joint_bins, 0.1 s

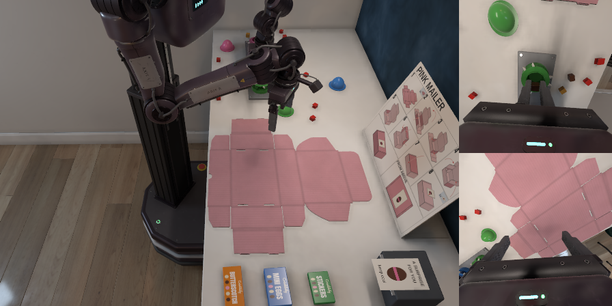R joints 3 -2 -36 110 0 -113 37, 376 2 984, 0 0 -100, 0 -100 0, 110. L joints 66 83 -127 132 -39 -39 -118, 180 286 880, 0 0 -100, -87 -50 0, 17. Torso joints 866. Base. Camera 630 -743 1698, -33 57 -75, 87 49 -1

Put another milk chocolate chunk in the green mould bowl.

128 128 128 128 128 128 128 255 126 124 127 125 131 128 128 36 128 128 128 128
